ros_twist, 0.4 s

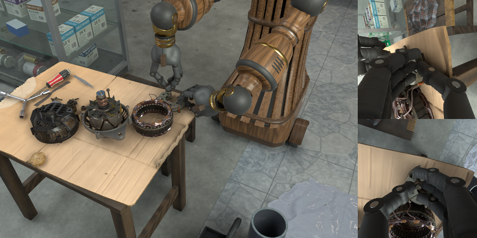R 493 -197 559, 0 0 -100, -37 93 0, 8, tips 0 -12 144, 23 4 145, 0 14 147, -23 5 145. L 513 -111 526, -30 -79 -54, 20 50 -84, 0, tips 0 7 144, 23 -4 146, 0 -8 147, -23 -8 147. Camera 1271 288 1242, -64 -37 -68, -48 88 -2

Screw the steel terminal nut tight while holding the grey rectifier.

right_twist: {linear: {x: -0.004, y: 0.001, z: 0.000}, angular: {x: 0.00, y: 0.00, z: -1.89}}
right_gripper: {position: 0.000}
right_thumb: {thumb_x: 0.000, thumb_y: 0.000, thumb_z: 0.000}
right_index: {index_x: 0.000, index_y: 0.000, index_z: 0.000}
right_middle: {middle_x: 0.000, middle_y: 0.000, middle_z: 0.000}
right_ring: {ring_x: 0.000, ring_y: 0.000, ring_z: 0.000}
left_twist: {linear: {x: 0.000, y: 0.000, z: 0.000}, angular: {x: 0.00, y: 0.00, z: 0.00}}
left_gripper: {position: 0.000}
left_thumb: {thumb_x: 0.000, thumb_y: 0.000, thumb_z: 0.000}
left_index: {index_x: 0.000, index_y: 0.000, index_z: 0.000}
left_middle: {middle_x: 0.000, middle_y: 0.000, middle_z: 0.000}
left_ring: {ring_x: 0.000, ring_y: 0.000, ring_z: 0.000}
